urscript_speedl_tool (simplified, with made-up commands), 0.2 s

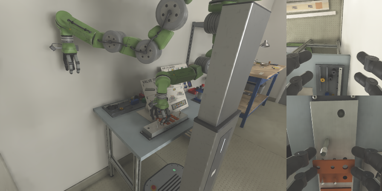R 119 473 732, 2 100 1, -63 0 77, 53, tips 18 -34 147, 18 34 146, -18 35 147, -18 -37 147. L -408 207 816, 0 100 0, -64 0 77, 68, tips 19 42 147, 18 -42 146, -18 -42 147, -18 41 146. Base. Camera 551, 2 40 92, 100 -4 0

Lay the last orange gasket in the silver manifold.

right: speedl(in_tool([0.000, 0.000, 0.002, 0.00, 0.00, 0.00]), a=5)
right: rq_move(148)
right: set_thumb([0.000, 0.000, 0.000])
right: set_index([0.000, 0.000, 0.000])
right: set_middle([0.000, 0.000, 0.000])
right: set_ring([0.000, 0.006, -0.005])
left: speedl(in_tool([0.000, 0.000, 0.000, 0.00, 0.00, 0.00]), a=5)
left: rq_move(118)
left: set_thumb([0.000, 0.000, 0.000])
left: set_index([0.000, 0.000, 0.000])
left: set_middle([0.000, 0.000, 0.000])
left: set_ring([0.000, 0.000, 0.000])
set_base([0.000, 0.000, 0.00])
